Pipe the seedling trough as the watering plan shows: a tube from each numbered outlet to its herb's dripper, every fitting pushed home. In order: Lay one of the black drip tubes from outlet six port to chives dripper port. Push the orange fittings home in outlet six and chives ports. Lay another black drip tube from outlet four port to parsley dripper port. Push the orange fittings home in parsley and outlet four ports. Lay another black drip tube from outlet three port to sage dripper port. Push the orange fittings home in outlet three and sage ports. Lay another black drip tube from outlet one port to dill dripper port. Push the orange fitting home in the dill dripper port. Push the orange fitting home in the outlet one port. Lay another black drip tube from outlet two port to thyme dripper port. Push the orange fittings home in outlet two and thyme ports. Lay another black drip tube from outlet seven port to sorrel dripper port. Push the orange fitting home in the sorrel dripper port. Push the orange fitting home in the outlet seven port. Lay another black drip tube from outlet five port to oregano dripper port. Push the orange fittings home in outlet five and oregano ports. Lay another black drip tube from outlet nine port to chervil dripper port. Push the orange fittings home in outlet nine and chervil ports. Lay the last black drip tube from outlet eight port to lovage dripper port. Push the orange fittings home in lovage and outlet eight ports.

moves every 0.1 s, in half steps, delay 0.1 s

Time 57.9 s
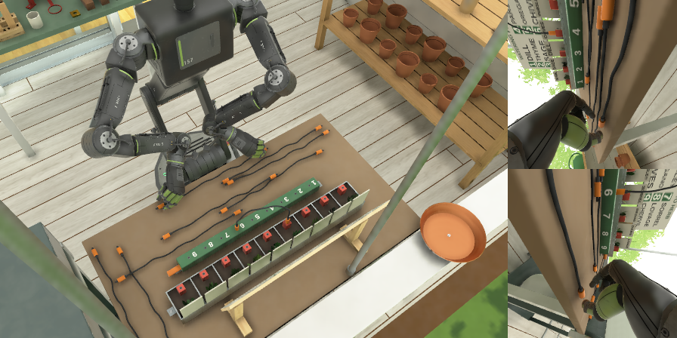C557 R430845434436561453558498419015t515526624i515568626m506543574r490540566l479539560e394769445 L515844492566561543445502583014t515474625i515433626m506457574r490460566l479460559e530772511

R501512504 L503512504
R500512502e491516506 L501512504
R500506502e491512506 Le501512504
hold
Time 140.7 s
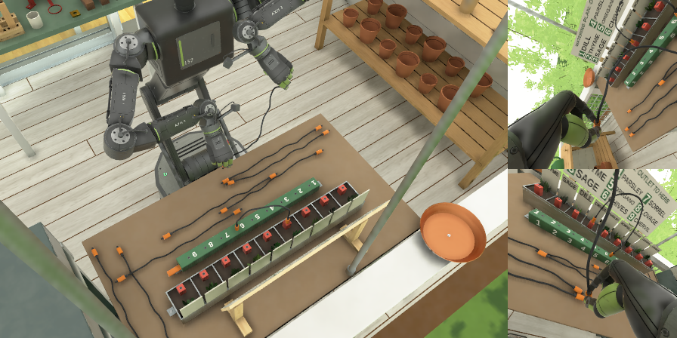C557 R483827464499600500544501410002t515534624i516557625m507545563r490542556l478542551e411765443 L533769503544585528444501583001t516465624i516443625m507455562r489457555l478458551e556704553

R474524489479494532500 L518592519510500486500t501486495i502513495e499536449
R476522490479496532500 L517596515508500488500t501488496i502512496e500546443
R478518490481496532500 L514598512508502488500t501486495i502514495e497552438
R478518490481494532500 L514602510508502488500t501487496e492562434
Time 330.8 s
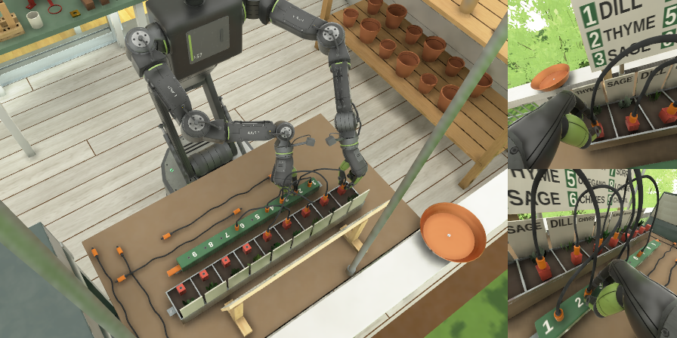C557 R545836443540590483461500408000t516536623i516556624m507545563r490542556l478542551e461782470 L586823441475593473430502571001t517465623i516444625m507455563r490459557l478459551e573754543

L499530506
hold
hold
hold
R498510500500500500500t502521492i504479491 L496516503502500500500t502478491i504523489
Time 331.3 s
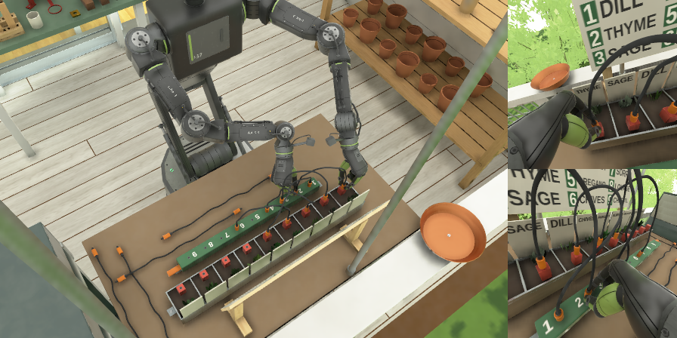C557 R545836443540590482461500408000t516536623i516556624m507545563r490542556l478542551e461782470 L586822441475593473430502571001t517465623i516444625m507455563r490458556l478459551e573754543

R496502501t500502499i500498499 L496502499500500500500t500498499i500502499
R496500501t500498500i500502500 L496502499t500502500i500498500
Rt500496500i500504500 Lt501503500i500496500
Rt500494500i499506500m500500502r500499502l500499501 L494500501t500505500i499491500m500500502r500501502l500501502
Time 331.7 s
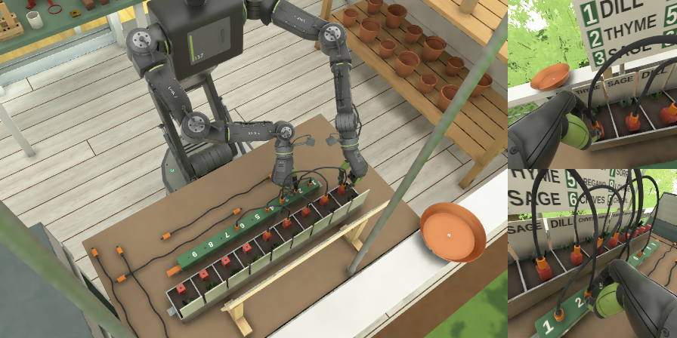C557 R545836443540590483461500408005t515533623i516559625m507545563r490542556l478542551e460782469 L586823440475593473430502571005t517468624i516442625m507455563r490458556l478459551e574754544

R494496501t500494501i499507501m500498504r500499504l500498504 L496494503t499506500i499492500m500502504r500501504
R485492505t500496501i499504501m500499508l501498506 L504488511t499504501i499495500m500501507l500502505
R476482513m500499504r500499506l500499504 L512480522t499501501m500500504r500501506
R467456530498498502500l500500502e490500490 L513454538502500498500m499500503e518464533
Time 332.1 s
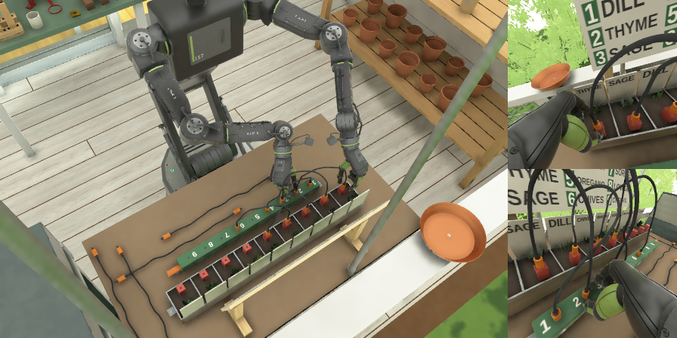C557 R543835444540590483461500408012t515527624i515566626m507544569r490541561l478540556e458782468 L588821442475593473430502571013t516474624i515434625m507456569r490459561l478461556e575752546

R459432544499496506500m499500502r500499505l500500502e479476475 L508432555503500495500t499499500m499500502r500500504l501500502e525444550
R455434543500492512500i500501500r500500502e485466472 L498430567507502493500r500500502l501500502
R455450533500488520500r500500502e488470478 L490450577508502490500m500500502r500500502
R454472515499486527500m500500502l501500501 L488478579510502490500m500500502l500500502
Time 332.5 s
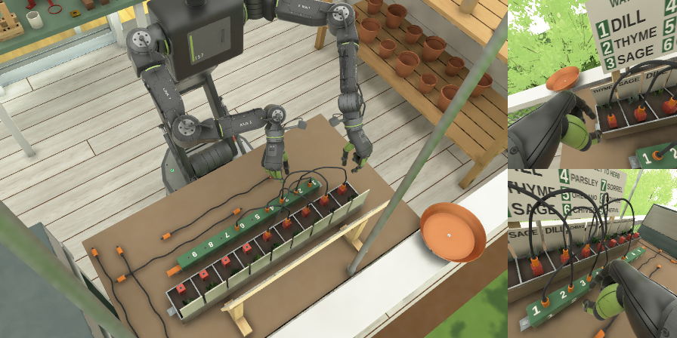C557 R534822453533593484466495406013t515527624i515566626m506544571r490540565l478540558e453777462 L589809457480595476430503572012t515473624i515434625m506457571r490460565l479461558e581740560

R451488497498484531500i500499500m500500502 L490500579510502490500m500500502
R447498489498482533500i500499500m500500502 L490512579510502488500m500500502
R447498487498482533500m500500502l500499501 L490512579510502488500m500500502
R445500488498482533500 L488512581512502488500
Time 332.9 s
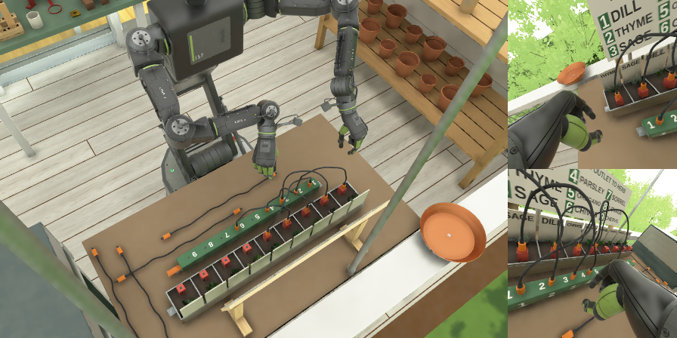C557 R524821452515598485479488403013t515527624i515566626m506543573r490540566l479540558e450774459 L588810472488598482431505573012t515473624i515434625m506457573r490460566l478461559e584738570

R445500488496482533500 L488512581512504488500e509510559
R445502488496482533500e481478485 L490514579510504490500
R450506491498482533500e483478487 L491518573510502488500
R462506493498482533500 L493518552515502483500e501512518
